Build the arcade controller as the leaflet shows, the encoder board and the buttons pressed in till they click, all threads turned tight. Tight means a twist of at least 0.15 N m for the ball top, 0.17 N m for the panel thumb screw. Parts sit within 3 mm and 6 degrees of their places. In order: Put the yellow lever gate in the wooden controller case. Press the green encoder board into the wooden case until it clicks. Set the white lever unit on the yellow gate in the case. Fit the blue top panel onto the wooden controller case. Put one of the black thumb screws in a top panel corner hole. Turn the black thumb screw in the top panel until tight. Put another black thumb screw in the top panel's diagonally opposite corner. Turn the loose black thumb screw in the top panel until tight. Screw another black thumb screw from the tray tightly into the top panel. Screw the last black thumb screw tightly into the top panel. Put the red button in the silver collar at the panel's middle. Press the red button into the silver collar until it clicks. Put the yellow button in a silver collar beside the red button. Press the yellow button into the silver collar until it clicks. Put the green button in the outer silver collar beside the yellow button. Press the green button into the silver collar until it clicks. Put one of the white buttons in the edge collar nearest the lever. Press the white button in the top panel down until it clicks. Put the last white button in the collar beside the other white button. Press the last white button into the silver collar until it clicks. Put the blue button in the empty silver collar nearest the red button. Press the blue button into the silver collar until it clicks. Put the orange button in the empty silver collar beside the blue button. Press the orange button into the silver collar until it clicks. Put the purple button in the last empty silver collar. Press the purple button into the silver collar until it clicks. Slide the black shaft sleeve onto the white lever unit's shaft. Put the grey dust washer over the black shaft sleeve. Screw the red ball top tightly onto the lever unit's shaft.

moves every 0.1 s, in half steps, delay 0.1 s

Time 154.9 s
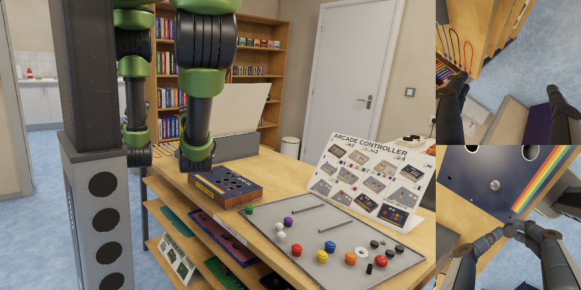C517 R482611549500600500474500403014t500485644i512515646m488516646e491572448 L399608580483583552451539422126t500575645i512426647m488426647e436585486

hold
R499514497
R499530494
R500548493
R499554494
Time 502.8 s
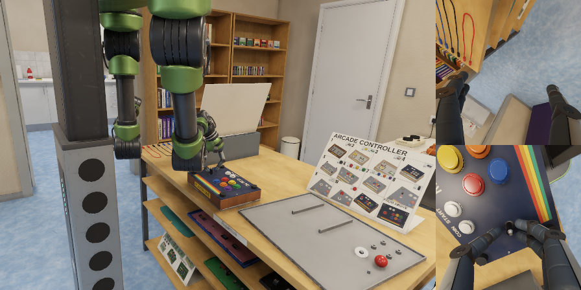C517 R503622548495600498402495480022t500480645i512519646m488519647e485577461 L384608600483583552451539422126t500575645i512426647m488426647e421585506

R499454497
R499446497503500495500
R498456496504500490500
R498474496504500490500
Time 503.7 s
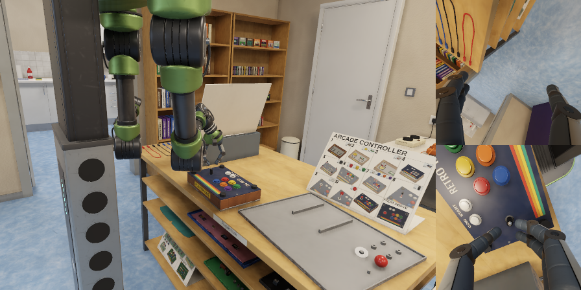C517 R503614548500600500402500480022t500480645i512519646m488519647e484577461 L384608600483583552451539422126t500575645i512426647m488426647e421585506

Rt500475505i500525505m500524504
Rt500461503i500538503m500543502
Rt500456497i500545497m500545497
Ri500532495
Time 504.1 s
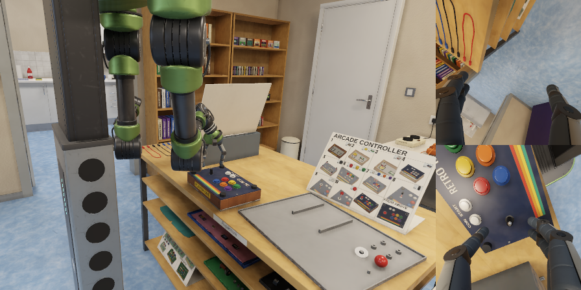C517 R503614548500600500402500480068t500457650i512542652m488542651e484576461 L384608600483583552451539422126t500575645i512426647m488426647e421585506

Rt500483496m500516496
hold
hold
R515498484503506499500t500504500i500497500m500496500
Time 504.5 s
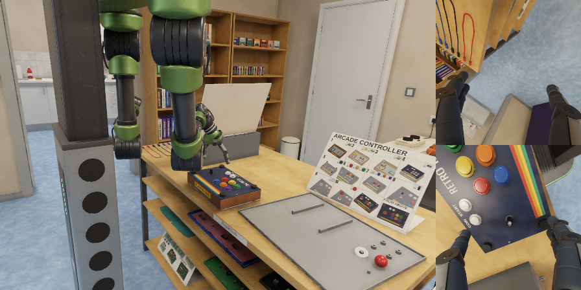C517 R503614548500600500402500480126t500425646i512573647m488573647e484576461 L384608600483583552451539422126t500575645i512426647m488426647e421585506

R531496466504514498500t500512500i500488500m500488500
R558496439505524496500
R577494421507532497500t500511499i500490499m500490499
R592494407507538497500t500511499i500490499m500489499
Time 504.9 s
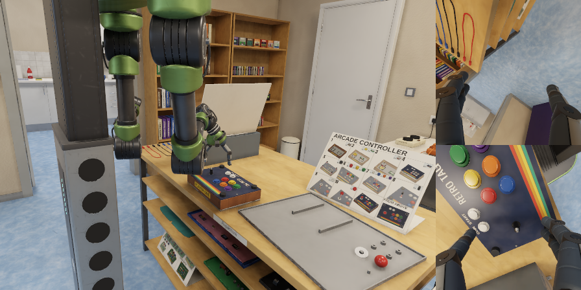C517 R507613545501600501401501486110t500435646i512563647m488563647e485578457 L384608600483583552451539422126t500575645i512426647m488426647e421585506

R598492401508542498500t500511500i500489500m500489500
R599494400508544498500t500512500i500488500m500488500
R601496398508544498500t500513496i500488497m500487496
R601500398508542498500t500512492i500488492m500488492
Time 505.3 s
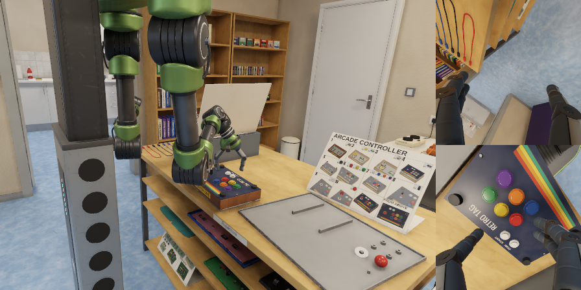C517 R524612528502600506401502511080t500451645i512548646m488548646e488582447 L384608600483583552451539422126t500575645i512426647m488426647e421585506

R601500398508542498500t500514485i500487486m500487485
R599504397508542498500t500507495i500496499m500497499
R598506399508544498500t500509498i500494499m500494499
R599508397510544499500t500503496i500496494m500496495
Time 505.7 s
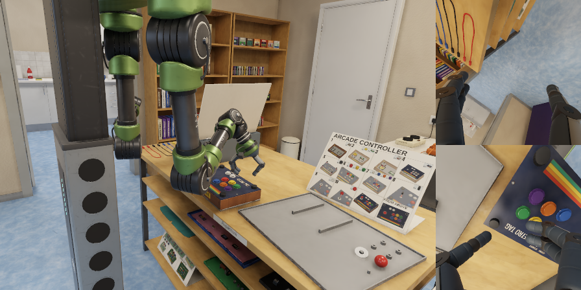C517 R539612514504599510405501531053t500465634i512535637m488535636e490584437 L384608600483583552451539422126t500575645i512426647m488426647e421585506

R599508400510544499500t500501494i500498493m500497493
R601510398509542501500t500499495i500500494m500499494
R599510400509542501500t500502498i500499499m500499499
R601510398511542502500t500511495i500492496m500493496
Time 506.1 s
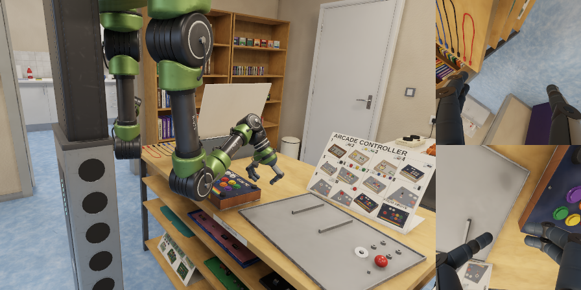C517 R557614496507599515417498556046t500468630i512532632m488531631e490585431 L384608600483583552451539422126t500575645i512426647m488426647e421585506

R601510398511542502500t500499500i500499499m500500499
R599510400511542502500t500496501m500502500
R599510400511542502500t500494502
R599510400511542502500
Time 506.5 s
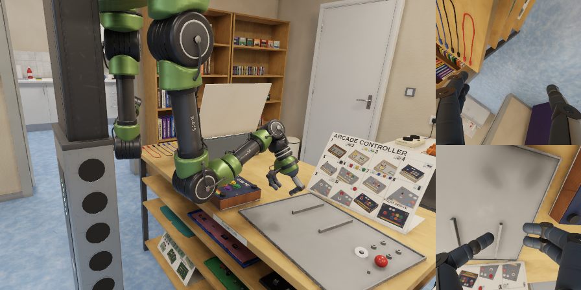C517 R574616480509598519432492573044t500469629i512530630m488530630e493585429 L384608600483583552451539422126t500575645i512426647m488426647e421585506

R601510398511542502500
R599512400512542503500
R598516399511542505500
R599518400513542506500
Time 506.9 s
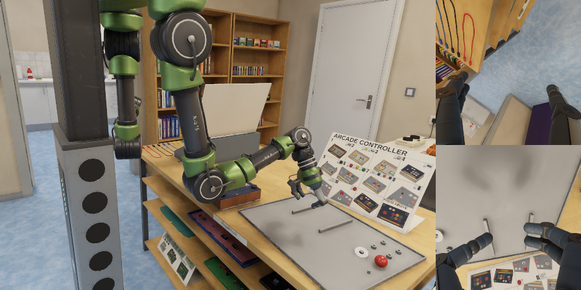C517 R590618464512597523451485586045t500468629i512531630m488531630e499584429 L384608600483583552451539422126t500575645i512426647m488426647e421585506

R599520400513542506500
R598522399513542506500
R597524400513542506500
R595524404513540506500
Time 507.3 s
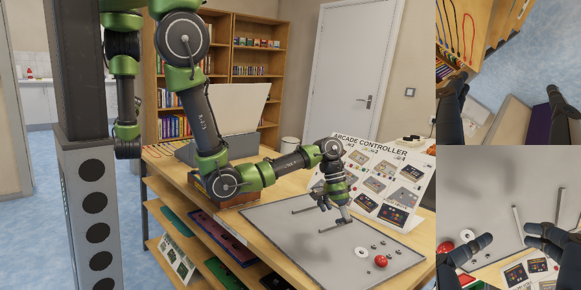C517 R606622448514595528473477594045t500468629i512531630m488531630e510581428 L384608600483583552451539422126t500575645i512426647m488426647e421585506

R589522409511536505500
R571518426510530504500
R553512443507522504500
R530506467503514502500
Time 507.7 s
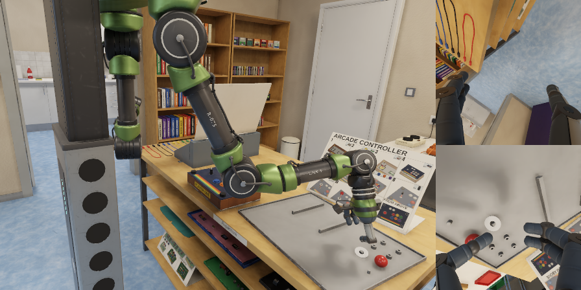C517 R619625436516594531491470595045t500468629i512531630m488531630e523576425 L384608600483583552451539422126t500575645i512426647m488426647e421585506

hold
hold
hold
R498498499
hold
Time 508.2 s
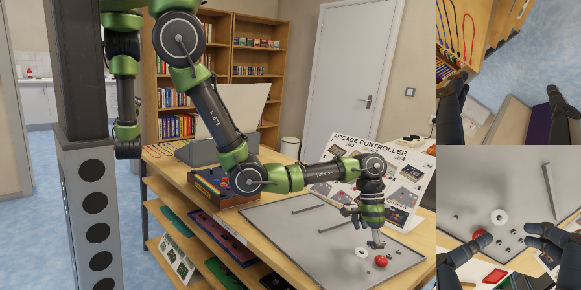C517 R623626432517594531497469595045t500468629i512531630m488531630e528574424 L384608600483583552451539422126t500575645i512426647m488426647e421585506

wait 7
R497498501
R496498502
hold
hold
hold
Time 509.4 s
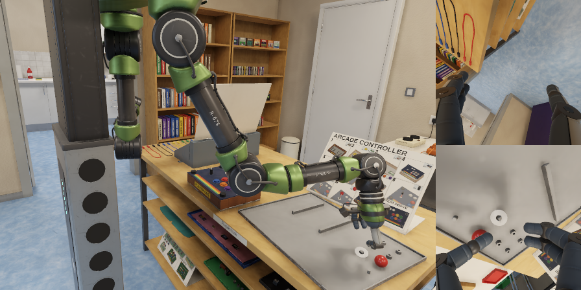C517 R623626432517594531497469595045t500468629i512531630m488531630e527574424 L384608600483583552451539422126t500575645i512426647m488426647e421585506

hold
R498520499499500497500
R498540499496502495500
R497558498
R498560499
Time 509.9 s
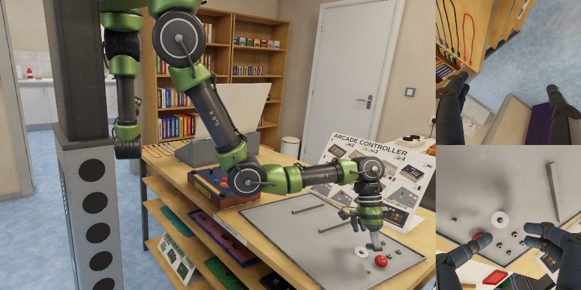C517 R623630432518594530497470595045t500468629i512531630m488531630e527575424 L384608600483583552451539422126t500575645i512426647m488426647e421585506

R498558499499500497500
R498550499
R498534499
hold
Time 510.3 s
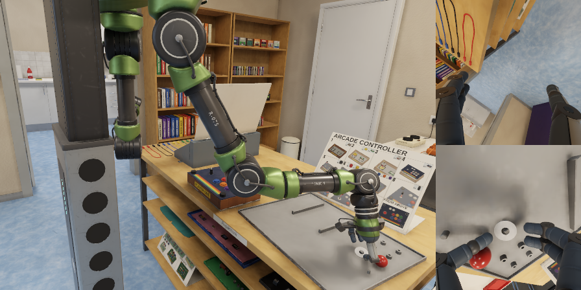C517 R623639432519594529497471596045t500468629i512531630m488531630e526575425 L384608600483583552451539422126t500575645i512426647m488426647e421585506

hold
R497506501t500503501i500496500m500496500
Rt500511501i500488500m500488500
Ri500488500m500488500
